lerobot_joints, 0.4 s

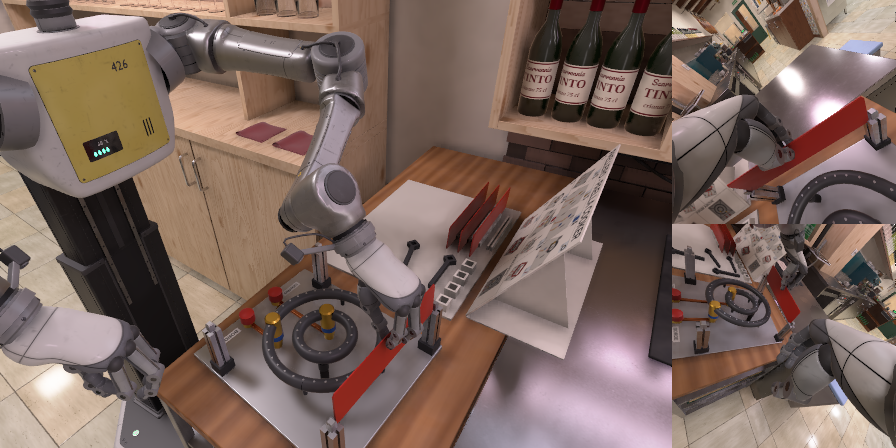R joints 41 97 -63 141 51 -37 43, 487 -323 220, 0 0 -100, 85 53 0, 32, tips 15 27 134, 26 76 135, 7 75 135, -11 43 71. L joints 85 26 -95 87 44 -60 88, 739 -61 179, 7 2 -100, -98 17 -6, 0, tips 17 -41 134, 25 -56 135, 7 -56 135, -12 -47 60. Torso joints 864. Base. Camera 895 -445 676, -43 69 -58, 86 50 -5
{"right_j1.pos": 40.9, "right_j2.pos": 97.3, "right_j3.pos": -62.5, "right_j4.pos": 141.3, "right_j5.pos": 50.7, "right_j6.pos": -37.0, "right_j7.pos": 43.2, "right_grip.pos": 31, "right_thumb_x.pos": 14.6, "right_thumb_y.pos": 26.6, "right_thumb_z.pos": 134.2, "right_index_x.pos": 25.6, "right_index_y.pos": 75.6, "right_index_z.pos": 135.3, "right_middle_x.pos": 6.7, "right_middle_y.pos": 74.9, "right_middle_z.pos": 135.5, "right_ring_x.pos": -10.7, "right_ring_y.pos": 43.5, "right_ring_z.pos": 71.4, "left_j1.pos": 85.3, "left_j2.pos": 25.9, "left_j3.pos": -95.2, "left_j4.pos": 87.0, "left_j5.pos": 43.9, "left_j6.pos": -60.1, "left_j7.pos": 88.4, "left_grip.pos": 0, "left_thumb_x.pos": 17.0, "left_thumb_y.pos": -41.1, "left_thumb_z.pos": 134.4, "left_index_x.pos": 25.4, "left_index_y.pos": -55.8, "left_index_z.pos": 134.9, "left_middle_x.pos": 6.7, "left_middle_y.pos": -56.2, "left_middle_z.pos": 135.4, "left_ring_x.pos": -11.6, "left_ring_y.pos": -47.0, "left_ring_z.pos": 60.0, "t1.pos": 863.9, "forward.pos": 0.0, "left.pos": 0.0, "turn_left.pos": 0.0}

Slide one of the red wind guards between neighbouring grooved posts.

{"right_j1.pos": 40.9, "right_j2.pos": 97.3, "right_j3.pos": -62.5, "right_j4.pos": 141.2, "right_j5.pos": 50.8, "right_j6.pos": -37.0, "right_j7.pos": 43.2, "right_grip.pos": 32, "right_thumb_x.pos": 14.5, "right_thumb_y.pos": 26.1, "right_thumb_z.pos": 134.2, "right_index_x.pos": 25.6, "right_index_y.pos": 76.2, "right_index_z.pos": 135.6, "right_middle_x.pos": 6.8, "right_middle_y.pos": 75.6, "right_middle_z.pos": 135.8, "right_ring_x.pos": -11.0, "right_ring_y.pos": 43.7, "right_ring_z.pos": 71.4, "left_j1.pos": 83.3, "left_j2.pos": 24.8, "left_j3.pos": -95.7, "left_j4.pos": 85.3, "left_j5.pos": 41.9, "left_j6.pos": -59.2, "left_j7.pos": 88.8, "left_grip.pos": 0, "left_thumb_x.pos": 12.0, "left_thumb_y.pos": -53.0, "left_thumb_z.pos": 130.0, "left_index_x.pos": 24.1, "left_index_y.pos": -50.5, "left_index_z.pos": 132.8, "left_middle_x.pos": 6.8, "left_middle_y.pos": -52.0, "left_middle_z.pos": 134.2, "left_ring_x.pos": -11.1, "left_ring_y.pos": -46.3, "left_ring_z.pos": 60.3, "t1.pos": 863.9, "forward.pos": -0.1, "left.pos": -0.1, "turn_left.pos": 0.0}
